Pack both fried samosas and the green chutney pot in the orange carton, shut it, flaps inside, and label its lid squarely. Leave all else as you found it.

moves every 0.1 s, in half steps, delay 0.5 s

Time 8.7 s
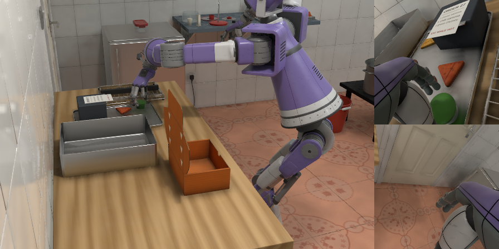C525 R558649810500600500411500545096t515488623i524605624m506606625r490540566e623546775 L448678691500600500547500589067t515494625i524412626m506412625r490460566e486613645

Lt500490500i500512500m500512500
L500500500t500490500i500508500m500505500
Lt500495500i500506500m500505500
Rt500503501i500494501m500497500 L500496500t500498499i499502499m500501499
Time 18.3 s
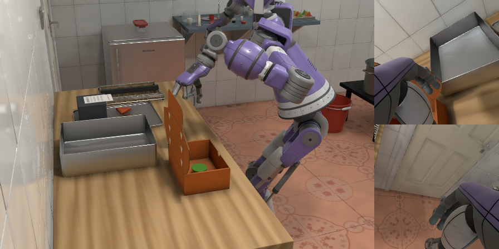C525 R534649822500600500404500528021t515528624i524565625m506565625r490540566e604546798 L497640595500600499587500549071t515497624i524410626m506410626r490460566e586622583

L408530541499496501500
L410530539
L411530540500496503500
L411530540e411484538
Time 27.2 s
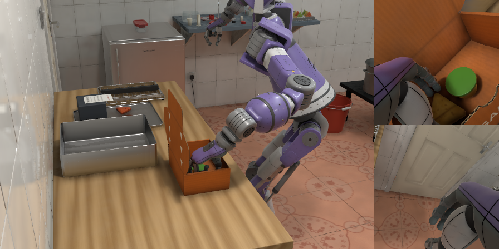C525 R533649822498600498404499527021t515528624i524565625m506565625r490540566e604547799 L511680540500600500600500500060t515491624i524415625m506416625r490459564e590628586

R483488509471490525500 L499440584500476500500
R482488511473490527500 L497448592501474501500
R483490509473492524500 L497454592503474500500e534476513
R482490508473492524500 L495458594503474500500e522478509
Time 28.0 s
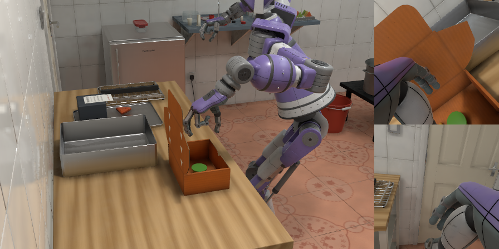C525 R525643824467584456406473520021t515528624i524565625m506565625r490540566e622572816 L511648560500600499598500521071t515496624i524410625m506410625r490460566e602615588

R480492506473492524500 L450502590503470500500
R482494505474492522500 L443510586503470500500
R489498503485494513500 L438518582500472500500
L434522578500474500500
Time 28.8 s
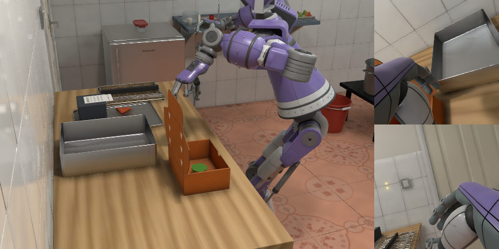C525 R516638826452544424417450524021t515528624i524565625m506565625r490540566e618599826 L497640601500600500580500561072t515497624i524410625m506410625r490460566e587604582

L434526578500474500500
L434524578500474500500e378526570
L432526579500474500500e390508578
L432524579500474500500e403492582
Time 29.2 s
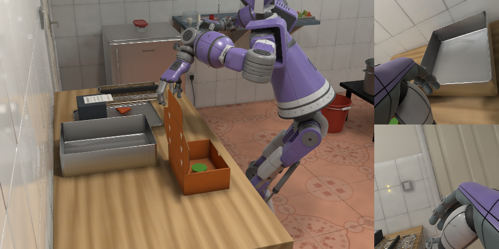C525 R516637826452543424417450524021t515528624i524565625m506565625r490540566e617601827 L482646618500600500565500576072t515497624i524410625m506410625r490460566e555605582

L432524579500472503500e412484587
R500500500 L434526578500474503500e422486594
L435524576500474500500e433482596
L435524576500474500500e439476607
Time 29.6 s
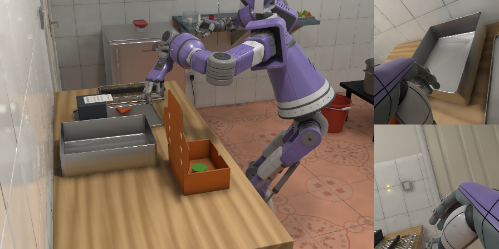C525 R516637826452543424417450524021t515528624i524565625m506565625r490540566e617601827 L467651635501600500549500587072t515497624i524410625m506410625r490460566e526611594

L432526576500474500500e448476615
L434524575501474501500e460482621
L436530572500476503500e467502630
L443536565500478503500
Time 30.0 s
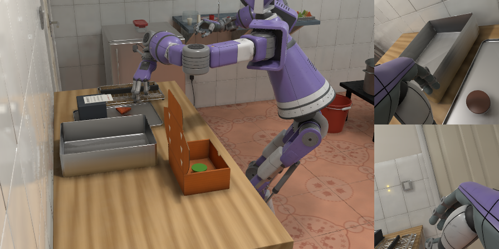C525 R516637826452543424417450524021t515528624i524565625m506565625r490540566e617601827 L452657652500600500530500595072t515497624i524410625m506410625r490460566e506608613

L459552547501484501500
L478562524500492500500
L490542507
hold
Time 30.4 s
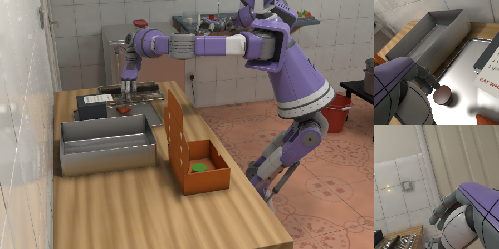C525 R516637826452543424417450524021t515528624i524565625m506565625r490540566e617601827 L438663668501600500509500600072t515497624i524410625m506410625r490460566e494604639

hold
hold
L500516500
L500530500
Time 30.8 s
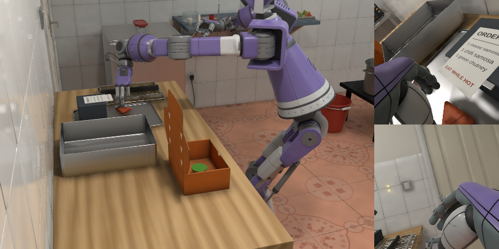C525 R516637826452543424417450524021t515528624i524565625m506565625r490540566e617601827 L430673677501600500499500600072t515497624i524410625m506410625r490460566e492611662

L499534501
L499528501
L500522500
L500514500t500496500i500503500m500503500
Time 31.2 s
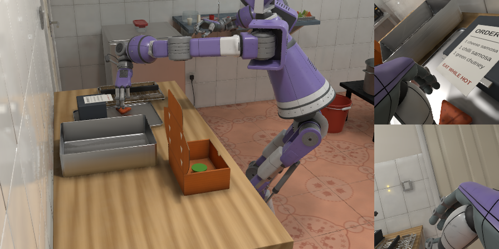C525 R516637826452543424417450524021t515528624i524565625m506565625r490540566e617601827 L430674677500600500499500600072t515497624i524410625m506410625r490460566e492612663

L500508500t500491500i500508500m500508500
Lt500487500i500512500m500512500
Lt500488500i500512500m500512500
Lt500494500i500507500m500507500
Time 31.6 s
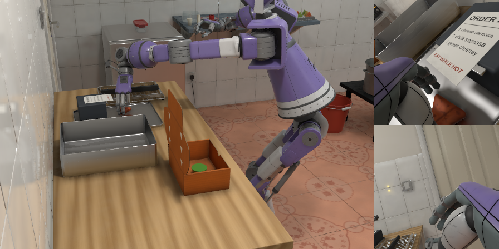C525 R516637826452543424417450524021t515528624i524565625m506565625r490540566e617601827 L430681677501600500499500600072t515497624i524410625m506410625r490460566e492616665

Lt500497500i499500500m500500499r500500499
Lt500496499r500500497
L500496500t500493499i499502499m501502499
L500474500m501504500r500500497
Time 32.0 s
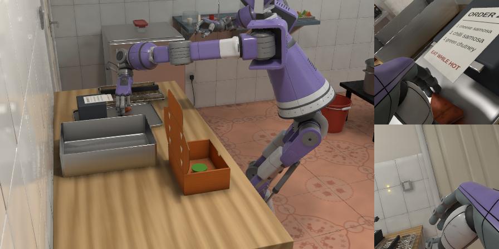C525 R516637826452543424417450524021t515528624i524565625m506565625r490540566e617601827 L430682677500600500499500600053t515487624i524419625m506419625r490460566e493617665

L500448500t500495500i500504500r500500497
L500424500
L501414501500502500500r500499498e499446480
L509418511500512500500r500499498
L516428521500522500500
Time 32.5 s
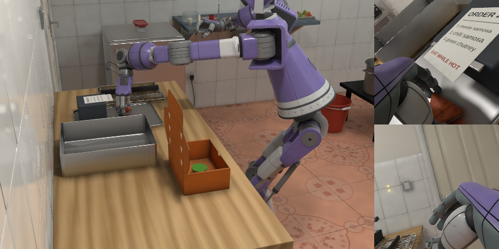C525 R516637826452543424417450524021t515528624i524565625m506565625r490540566e617601827 L430682677500600500499500600051t515485624i523420625m506419625r490460564e492617665

L521454530500530500500
L524476536500534500500
L526492537501534499500
L526496537501536499500
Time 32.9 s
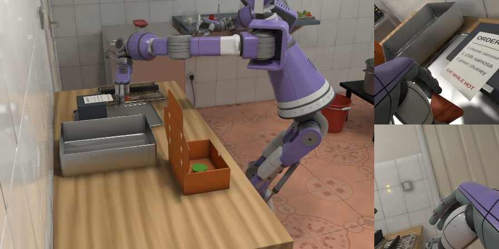C525 R516637826452543424417450524021t515528624i524565625m506565625r490540566e617601827 L430667678500600500500500600050t515486624i524421626m506421625r490459561e492609661

L526498537500536500500
L526498537500536500500t501494499i500503499m499504499e502486489
L524500536500534500500
L525500534501534499500
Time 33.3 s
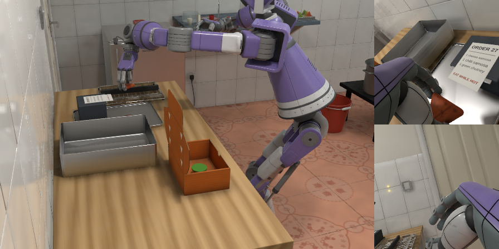C525 R516637826452543424417450524021t515528624i524565625m506565625r490540566e617601827 L434656684500600500521500598049t515485624i524422626m507421625r490459559e492601655

L526498537501536499500
L526498537500534500500
L526498537500534500500
L526498537501534499500
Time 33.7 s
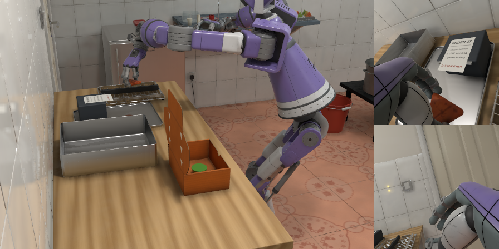C525 R516637826452543424417450524021t515528624i524565625m506565625r490540566e617601827 L440656692500600500547500588048t515485624i524422625m506421625r490459559e493599651

L525498534501536499500e501490499
L525500534500536500500e503488494
L526500537500534500500
L523500534500532500500
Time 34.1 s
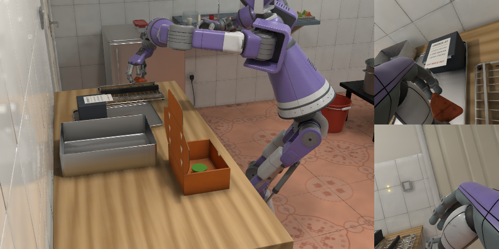C525 R516637826452543424417450524021t515528624i524565625m506565625r490540566e617601827 L446656700500600500569500572047t516484624i524423625m505422625r490459559e493598650

L514496521500520500500
hold
hold
hold
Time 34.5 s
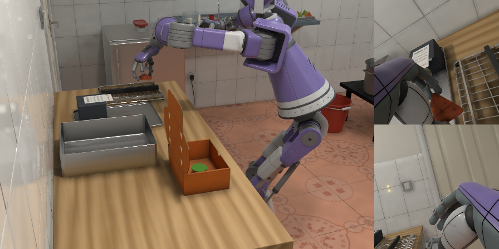C525 R516637826452543424417450524021t515528624i524565625m506565625r490540566e617601827 L452655708500600500586500551046t516484624i524423625m505422625r490459559e493596649

B499501500
B497504502
B495507505
Lt499495500i499502500m501503500 B492511508
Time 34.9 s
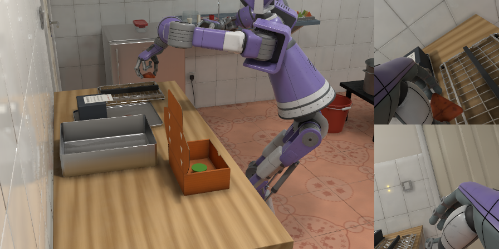C525 R516637826452543424417450524021t515528624i524565625m506565625r490540566e617601827 L455655713500600500593500537046t516484624i524423625m505422625r490459559e493596649

B488515510
L501500499 B485519512
B483522514
B481525516
B479528518
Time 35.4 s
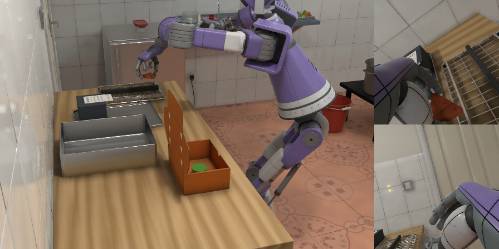C525 R516637824453543423417450523021t515528624i524565625m506565625r490540566e617601825 L455655710500600500592500538046t516484624i524423625m505422625r490459559e494596646

B477529520
B475532521
B473534522
B472535523
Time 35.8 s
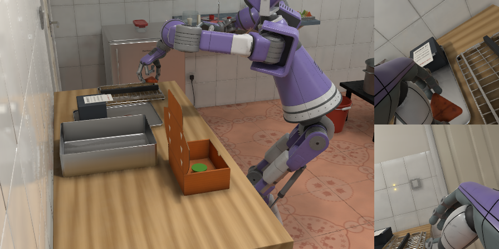C525 R516637811455543422416450520021t515528624i524565625m506565625r490540566e616601816 L459655696500600500591500541046t515484624i524423625m506422625r490459559e500596633

B472536524
B471537525
B470537525
B470538525
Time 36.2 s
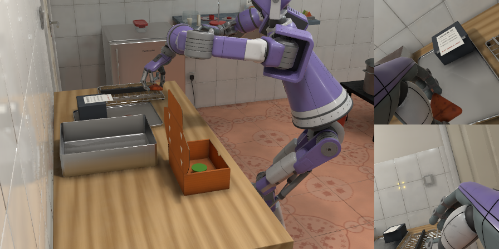C525 R515637791460543419415450515021t515528624i524565625m506565625r490540566e615601802 L466655672500600500588500547046t515484624i524423625m506423625r490459559e511596612

B471537524
B472536524
B473535523
B475532521
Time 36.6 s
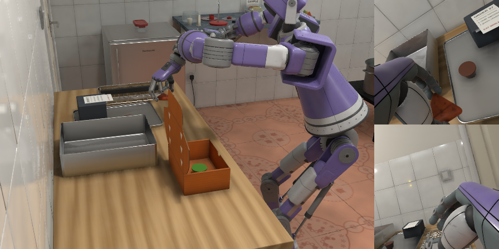C525 R517637766466543416414450509021t515528624i524565625m506565625r490540566e616601784 L476655644500600500585500553046t515483624i524423625m506423625r490459559e525596587

Lt501496499 B475531521
B477529520
B479527517
B482523514
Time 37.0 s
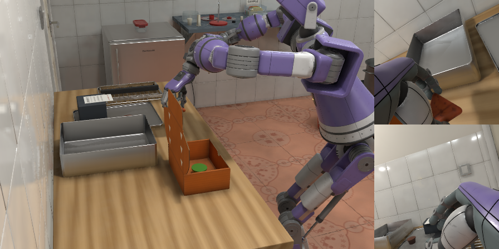C525 R520637740473543414413450502021t515528624i524565625m506565625r490540566e618601766 L489655615500600500580500559046t515483624i524423625m506423625r490459559e542596563

B484520513
B487517512
B490513509
B493509506
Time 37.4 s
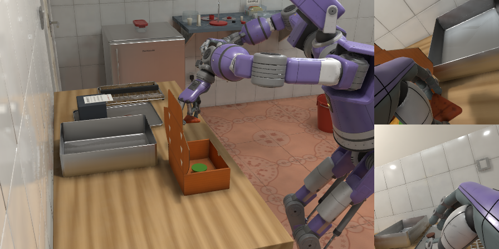C525 R525637718478543412414450497021t515528624i524565625m506565625r490540566e620601751 L502655592500600500576500564046t515483624i524423625m506423625r490459559e558596543

B496506504
hold
hold
hold
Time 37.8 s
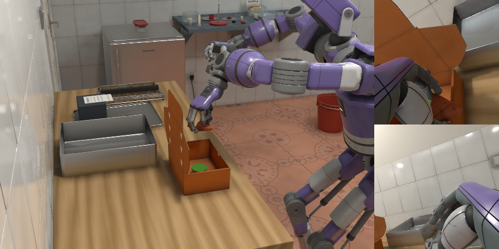C525 R529637705482543412414450493021t515528624i524565625m506565625r490540566e623601741 L511655578500600500574500568046t516483624i524423625m506423625r490459559e569596531

hold
hold
hold
hold
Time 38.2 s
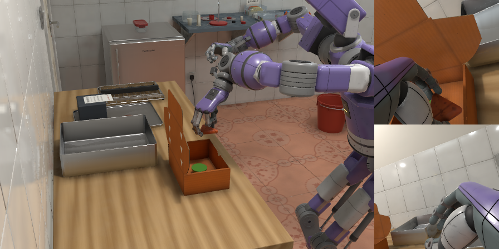C525 R530637700483543411414450492021t515528624i524565625m506565625r490540566e623601738 L514655573500600500573500569046t516483624i524423625m506423625r490459559e572596527

L497500497500502500500
L485504486500516500500
L473510473500528500500
L468516467500534500500
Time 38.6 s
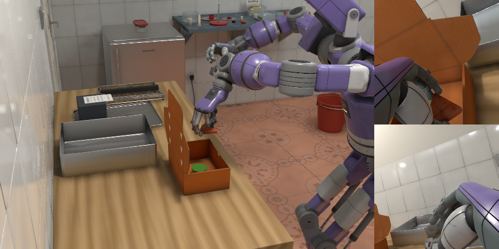C525 R530637701483543411414450492021t515528624i524565625m506565625r490540566e623601738 L513655573500600500573500568046t516483624i524423625m506423625r490459559e572596527

L466522469500534500500
L475544477501526501500
L485566486501516501500e502528491
L493580493
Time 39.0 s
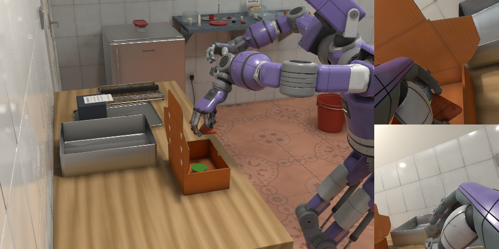C525 R530637701483543411414450492021t515528624i524565625m506565625r490540566e623601738 L512655572500600500576500565045t516483624i524423625m506423625r490459559e573596526

L499578499
L501568501
L500550500t500497500m500502499
L500530500t500499500i500501500m500501500
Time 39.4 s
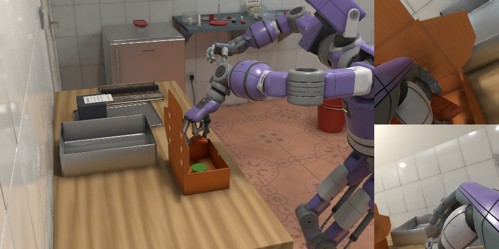C525 R530637701483543411414450492021t515528624i524565625m506565625r490540566e623601738 L505661566500600500589500545045t516483624i524423625m506423625r490459559e576600520

L500516500t500501500i500499500m500499500
L500506500t500501500i500498500m500498500
Lt500502500i500497500m500498500
Lt500503500i500497500m500497500
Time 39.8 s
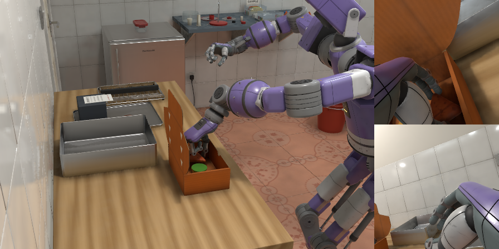C525 R530637701483543411414450492021t515528624i524565625m506565625r490540566e623601738 L504678565500600500591500542045t516483624i524423625m506423625r490459559e575608520

Lt500505500i500495500m500494500r500500501
Lr500501504
Lt500503500m500497500r500501505
R495500493 L500494500r500501505
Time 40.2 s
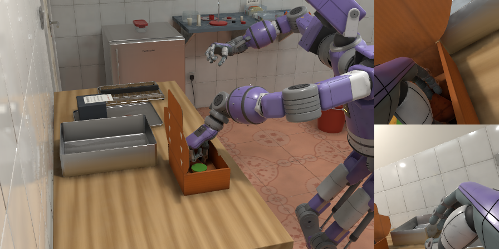C525 R530637701483543411414450492021t515528624i524565625m506565625r490540566e623601738 L504682565500600500591500542048t515485624i524422625m506422625r490459559e575611521

R479496458503498494500 L500460500e503472494
R461494421507496490500 L500422500e505456491
R454492406509498487500 L501406499r500500501e509452490
R451492403509498487500 L501402496501502501500t500496500i500503500m500503500e512450490
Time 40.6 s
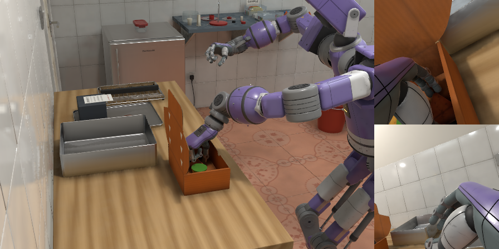C525 R530637701483543411414450492021t515528624i524565625m506565625r490540566e623601738 L504682565500600500591500542057t515489624i524417625m506416625r490459560e575611521

R449492404508498488500 L501402487503504503500t500490500i500509500m500508500
R451490411508498488500 L502408480506504505500t500487500i500513500m500512500
R462490429507500493500 L505428480507504507500t500489500i500512500m500512500
R472492447504500496500 L503448481506502505500t500491500i500511500m500512500
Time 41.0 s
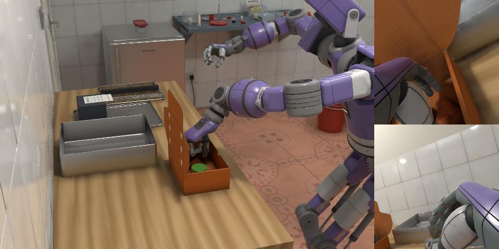C525 R525637692486546412412454489021t515528624i524565625m506565625r490540566e621604738 L504674565500600500590500543059t515490624i524416625m506416625r490460565e576606520

R480498460503500494500 L502460486504502504500t500493500i500504500m500505500
R480498463503500494500e468494490 L501460487503502506500t500498500i500504500m500504500
R480496460504500496500e464468492 L501460484503502506500t500498500e521484484
R480496457504498496500e463456490 L502458483506504505500i499502500m500503499e521484484
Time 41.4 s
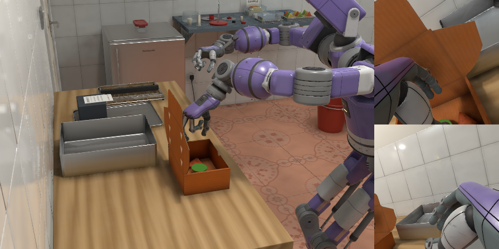C525 R515636671493552415408463485021t515528624i524565625m506565625r490540566e611618735 L505653562497600503591502541043t515482624i524424625m506423625r490460566e580597515

R480496460504498496500e461454486 L502456483506504505500t500496499i499502500m500504499r500500497e522488485
R479496461505500494500e463454485 L501458484506504505500t499500500i499500500m500501500r501500500e519490485
R479498461505500494500e461458480 L501460484506502505500t500496500i500502500m500501500r500500499
R471496446504498493500e449450469 L498446476506504508500t500501501i501499501m500498501r500500502
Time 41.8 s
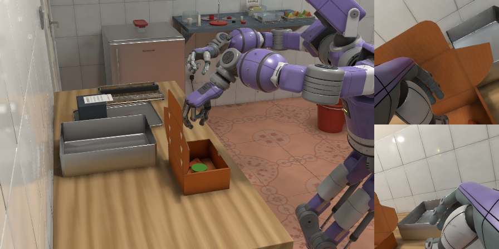C525 R510635661496555416407468483021t515528624i524565625m506565625r490540566e603621732 L505642559493600506592504539025t515473624i524433625m506433625r490460566e585594511

R460494422507498490500e433436452 L493426466509506511500i501499500
R452492407508498488500e421426432 L480416457512506511500
R449492404509498487500e423430418 L464418451513506512500e510490495
R449494404511498488500e427438405 L453446459510506512500
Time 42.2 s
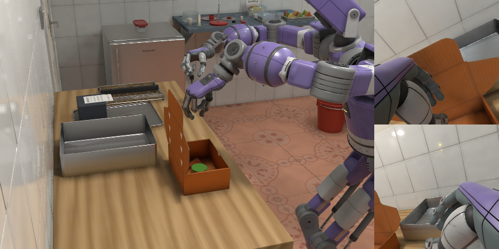C525 R505634652499557418406472481021t515528624i524565625m506565625r490540566e594611729 L505633556489599511593506537020t515471624i523436625m506437625r490460564e589591507

R451494403509498490500e435444396 L448492474509506511500
R451492406508498488500e442456389 L460514487
R449492402509498487500e445468376 L480510495
R451496403509498487500e455478366 L496504502500500503500
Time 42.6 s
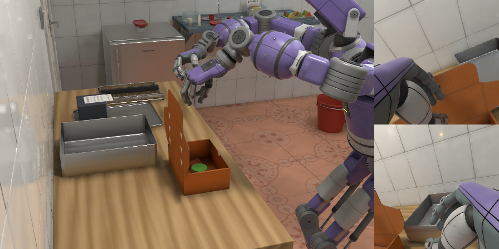C525 R498632636505561421405479478021t515528624i524565625m506565625r490540566e580598719 L503618549482597518593511534022t515471625i524435625m506435626r490460566e595588504

R452496404508498488500e463488351 L501502501
R464494424507498493500e477502381
R484494461503500497500e492504444
hold
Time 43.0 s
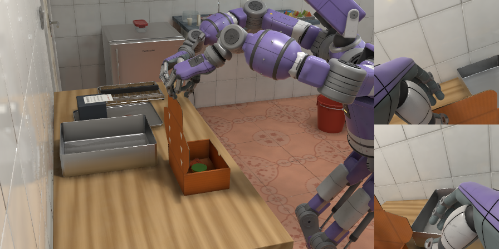C525 R487631615513565425404490475021t515528624i524565625m506565625r490540566e565587696 L493612543477594525594515531022t515472625i524435625m506435626r490460566e593590505

hold
hold
hold
R499500499 L494518503
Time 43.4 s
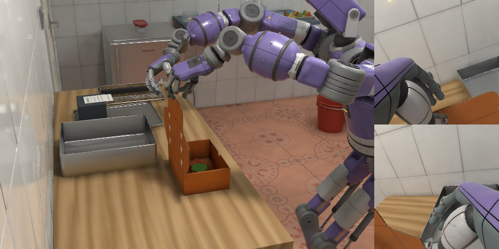C525 R477630596520568430404500472021t515528624i524565625m506565625r490540566e557585667 L492613543476594525594516531022t515472625i524435625m506435626r490460566e593590505

L491534510501500499500t500496500i500502500m500503500
L491534510t500495500i500504500m500505500
L493526507
L496516504t500497499i499501500m500502499
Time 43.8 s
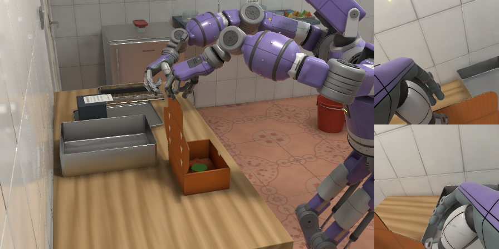C525 R477630595520568430404501473021t515528624i524565625m506565625r490540566e557585666 L493613543476594525594516531022t515472625i524435625m506435626r490460566e593590505

L499506501t500495499i499502500m500502499r500500498
Lt499500500i500502500m501500500r501500500
Lt500499500m500502500r500500501
Lt500497500i500504500m500504500r500500501
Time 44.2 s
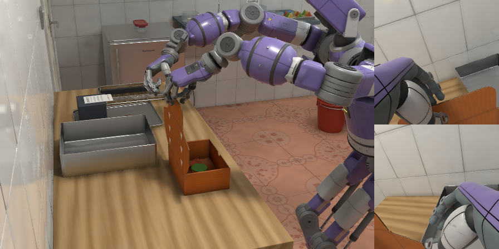C525 R477630595520568430404501473021t515528624i524565625m506565625r490540566e557585665 L491618544476594525594515531017t515469625i524436625m506437626r490460566e592592505

Lt500496500i500504500m500505500
Li500505500m500505500
Lt500497500i500505500m500505500
Lt500497500i500505500m500505500
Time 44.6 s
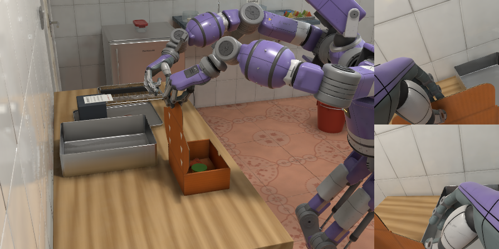C525 R477630595520568430404501473021t515528624i524565625m506565625r490540566e557585665 L491620545476594525594515531010t515465624i523439625m506440625r490460565e591593505

Lt500499500m500501500
Lt500496499i499501499m500501499r500500499
L501502501499500501500r500500497
L509504502495500514500t500494498i500502499m500503498
